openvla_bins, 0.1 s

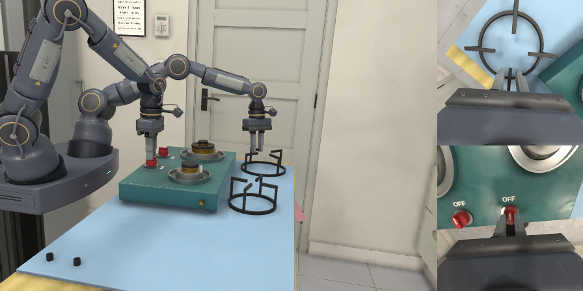R -213 30 1097, -5 97 24, -17 23 -96, 17. L 152 14 1362, 2 99 12, -86 8 -51, 23. Base. Camera 1274, 5 -97 -24

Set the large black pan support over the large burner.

128 128 128 128 128 128 55 128 128 128 128 128 128 53 128 128 128
